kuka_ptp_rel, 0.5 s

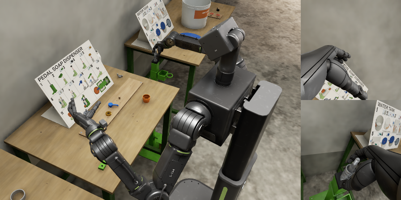R joints 60 53 -58 63 58 -49 52, 665 -443 923, 18 27 -95, 82 -57 -1, 42, tips 13 12 105, 21 67 106, 5 67 105, -9 35 52, -18 34 47. L joints -2 31 48 130 85 -54 70, 429 366 1221, 55 -82 16, -83 -56 -6, 81, tips 13 10 103, 18 -89 104, 3 -89 105, -11 -90 102, -24 -88 86. Torso joints 739. Base. Camera -208 862 1934, 42 -61 -67, -81 -59 3

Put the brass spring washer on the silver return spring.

R: PTP_REL {A1 2.56, A2 3.98, A3 1.84, A4 4.85, A5 1.62, A6 -4.51, A7 -1.16}
R: SET_index({index_x -1.0, index_y -0.1, index_z 0.0})
R: SET_ring({ring_x 0.0, ring_y 0.0, ring_z 1.3})
R: SET_little({little_x 0.0, little_y -0.2, little_z 1.1})
